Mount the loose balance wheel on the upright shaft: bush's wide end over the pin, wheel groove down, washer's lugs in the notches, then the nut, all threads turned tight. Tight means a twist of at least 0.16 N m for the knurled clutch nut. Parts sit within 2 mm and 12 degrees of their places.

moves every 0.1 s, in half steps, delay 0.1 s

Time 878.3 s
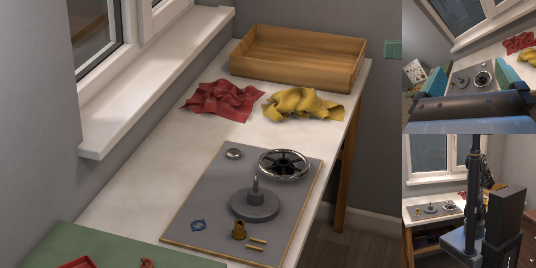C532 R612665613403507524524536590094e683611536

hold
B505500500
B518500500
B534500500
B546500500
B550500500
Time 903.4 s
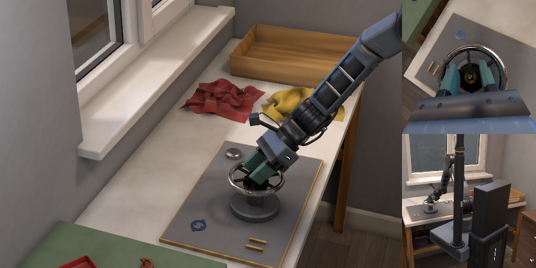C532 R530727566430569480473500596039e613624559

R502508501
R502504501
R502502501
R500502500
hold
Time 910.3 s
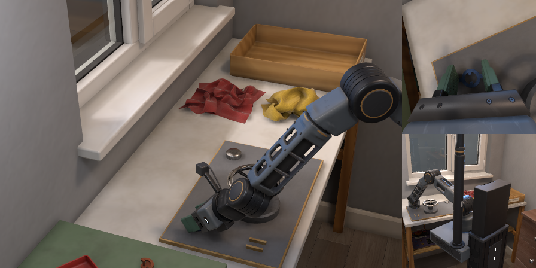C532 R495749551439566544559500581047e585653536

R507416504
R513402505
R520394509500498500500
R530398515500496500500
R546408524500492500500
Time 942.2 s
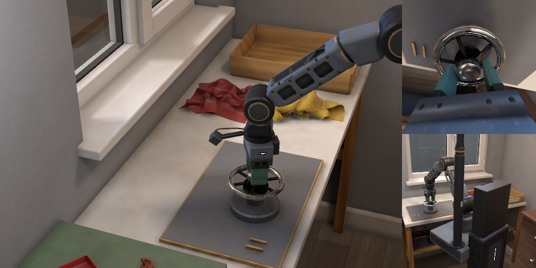C532 R533728567501600500490500599052e603630554

hold
hold
R500500500500456500500
R500500500500410500500
R500500500500390500500
R502500501500388500500
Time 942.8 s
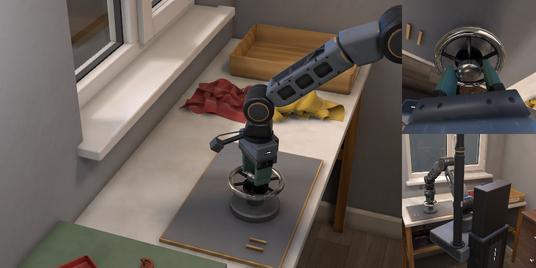C532 R533728567501600500443500582052e603630554

R502500501501390498500
R500500500501388498500
R498500499500388500500
R500500500500388500500
R501500503500388500500
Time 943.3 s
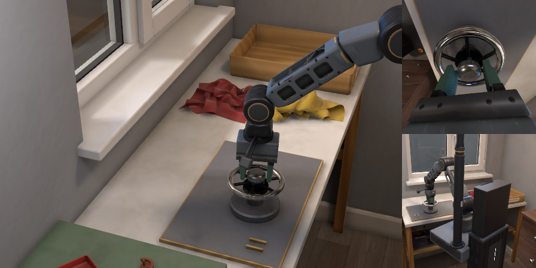C532 R533728567500600500400501496052e603630554

R500500500501388498500
R500500500501388498500
R500500500501388498500
R500500500500386500500
R500500500498388499500
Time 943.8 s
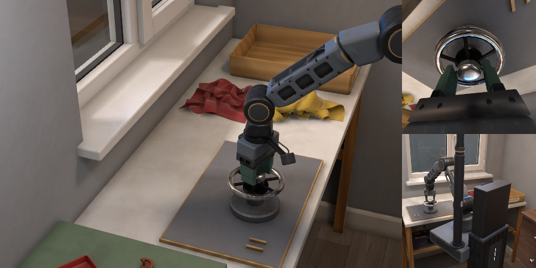C532 R533728567501600501450501414052e603630554

R500500500501388498500
R499500502501388498500
R500500500500388500500
R500500500500388500500
R500500500500388500500
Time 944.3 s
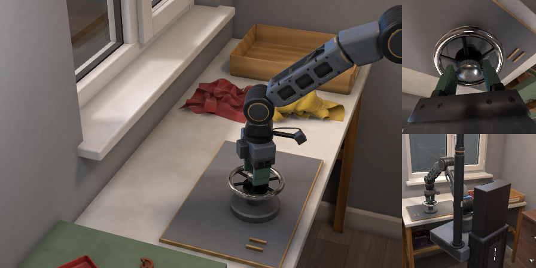C532 R533728567500600500546500411052e603630554

R500498500501390498500
R500500500501390498500
R500500500500388500500
R500500500500388500500
R500500500501388498500
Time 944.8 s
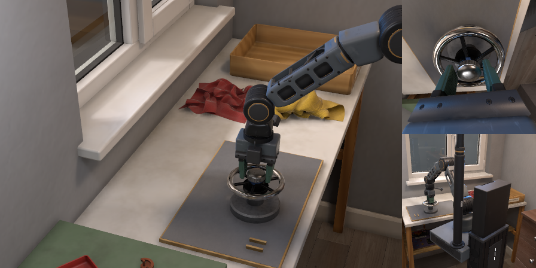C532 R533728567500600500600500490052e603630554

R500500500501386498500
R500500500500388500500
R500498500500388500500
R500500500500394500481
R500500500501428498500
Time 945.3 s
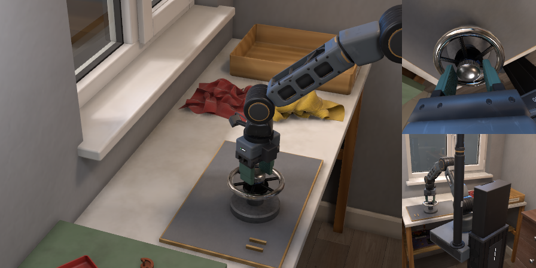C532 R533728567500600501562499578052e603630554

R500500500500470500500
R500500500500492500500
hold
hold
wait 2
R500500500500546500500
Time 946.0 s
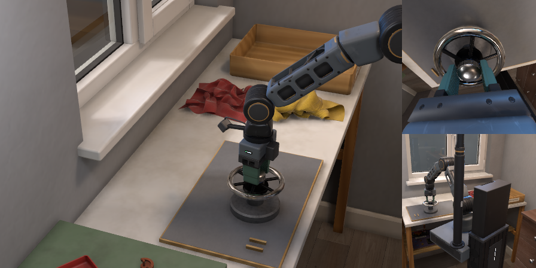C532 R533728567501600501550499586043e603630554

R500500500500590500500
R500500500500610500500
R500500500499612502500
R500500500499612502500
R500500500499612502500
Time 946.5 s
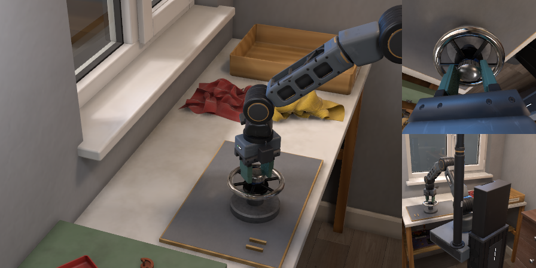C532 R533728567501600501597499523043e603630554

R500500500499610502500
R500500500501612503500
R500500500501612503500
R500500500501612503500
R500500500502612501500
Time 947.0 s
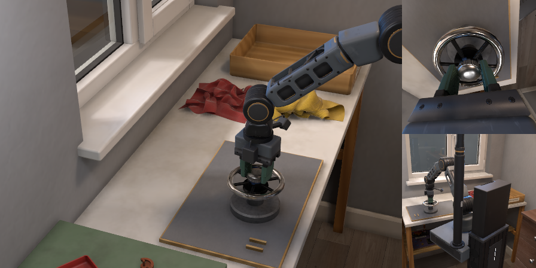C532 R533728567501600500572499431043e603630554

R500500500502612501500
R500500500502612501500
R500500500501612503500
R500500500502612501500
R499500502500612500500
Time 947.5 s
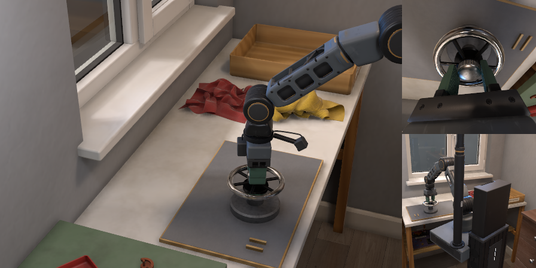C532 R533729567500600500480500402043e603630554

R499500502500612500500
R499500502500614500500
R499500502502610501500
R499500502502612501500
R499500502500610500500
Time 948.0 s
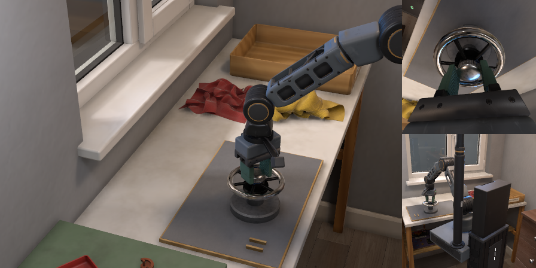C532 R533729567501600501406501465043e603630554

R499500502499612502500
R499500502499612502500
R499500502502612501500
R500500500502612501500
R500500500502614501500
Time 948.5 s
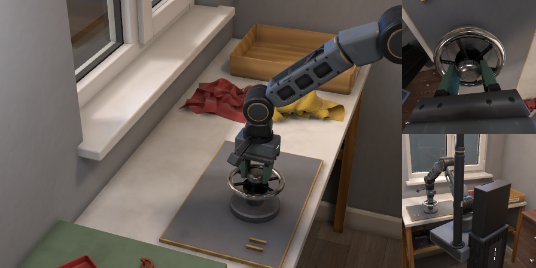C532 R533729567501600500420501560043e602631554

R500500500501612503500
R502500501501604503510
R502500501502570501509
R502500501502532501500
hold
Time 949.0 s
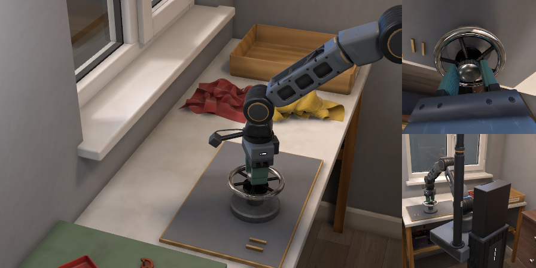C532 R533729567501600500489500599043e603630554

hold
hold
hold
hold
hold
R499500502501456498500
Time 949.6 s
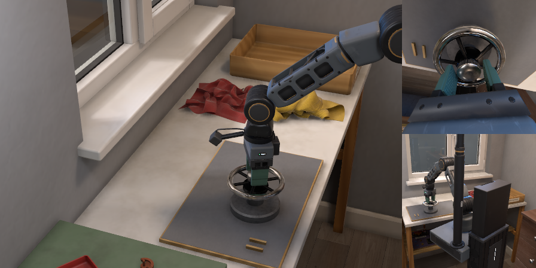C532 R533729567500600501490500599052e603630554

R499500502501412498500
R500500500500390500500
R501500498498388499500
R500500500501388498500
R499500502501388498500
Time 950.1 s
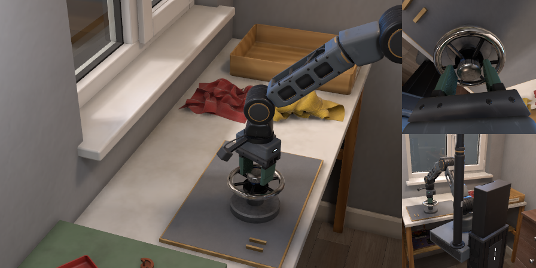C532 R533729567501600501416500554052e603630554

R500500500500388500500
R500500500498388499500
R500500500500386500500
R500500500501388498500
R500500500501388498500
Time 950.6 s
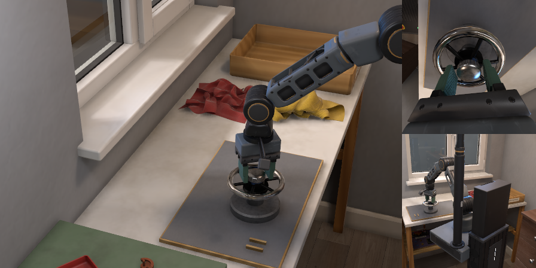C532 R533729567501600501410501457052e603630554

R500500500500390500500
R500500500500388500500
R500500500501390498500
R500500500501386498500
R500500500500388500500
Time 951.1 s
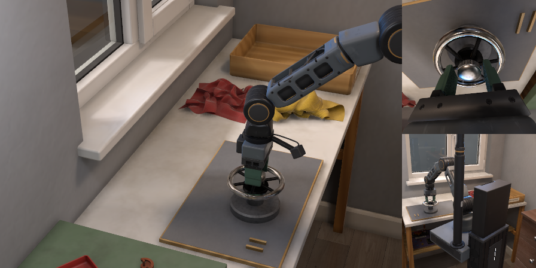C532 R533729567501600501488501401052e603631554

R500498500500388500500
R500500500501388498500
R500500500501388498500
R500500500501388498500
R500500500500388500500
